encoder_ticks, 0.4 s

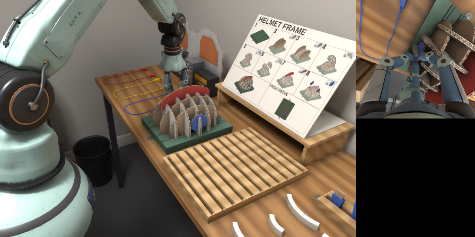R joints -31 42 86 -4 46 123, 479 296 93, 0 1 -100, 0 -100 -1, 17, tips 0 -16 147, 15 8 147, -14 8 147. Torso joints 291. Base. Camera 34 -594 587, 39 75 -53, 88 -47 -1
1700,2525,3026,2003,2569,3447,17,0,-16,147,15,8,147,-14,8,147,291,0,0,2048

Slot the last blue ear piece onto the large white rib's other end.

1699,2487,3024,2007,2609,3442,40,0,-27,147,24,14,147,-24,14,147,291,0,0,2048
